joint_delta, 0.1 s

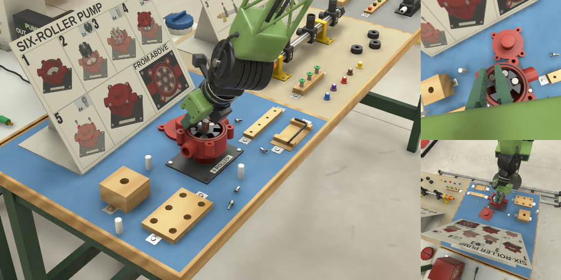R joints -10 31 126 -135 16 -28, 807 78 83, 58 -10 -81, -17 -99 0, 16. Torso joints 586. Camera 178 902 795, 46 -66 -59, -82 -58 1

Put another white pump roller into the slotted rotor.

R500490497530492468500
